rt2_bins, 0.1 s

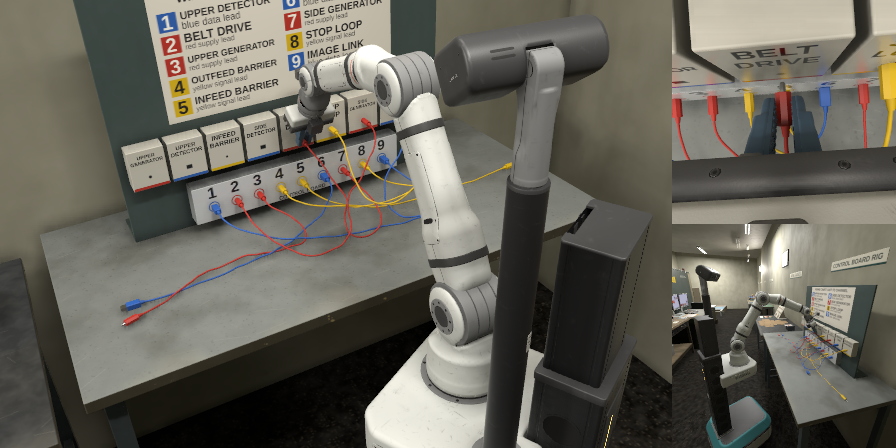R 664 -300 199, 45 -22 -87, -45 -89 0, 13. Base. Camera -336 871 936, 52 -66 -54, -81 -59 -6

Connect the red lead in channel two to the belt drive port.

0 130 127 128 128 128 128 255 128 128 128
